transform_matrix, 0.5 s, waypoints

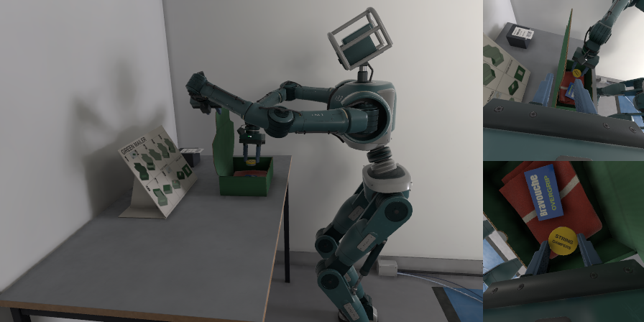R 493 -58 96, 6 17 -98, 96 -28 1, 49. L 598 150 359, -2 -82 -57, -100 3 0, 36. Base. Camera 232 1535 600, 18 -94 -30, -98 -17 -5
right matrix: 0.276 0.959 0.058 0.493 0.944 -0.282 0.173 -0.058 0.183 0.007 -0.983 0.096; gripper: 0.049
left matrix: -0.019 -1.000 -0.022 0.598 -0.573 0.028 -0.819 0.150 0.819 -0.003 -0.573 0.359; gripper: 0.036
base: 0.000 0.000 0.000

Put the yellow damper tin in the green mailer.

right matrix: 0.275 0.960 0.059 0.493 0.944 -0.281 0.174 -0.058 0.184 0.008 -0.983 0.045; gripper: 0.064
left matrix: -0.019 -1.000 -0.022 0.598 -0.573 0.029 -0.819 0.150 0.820 -0.003 -0.573 0.359
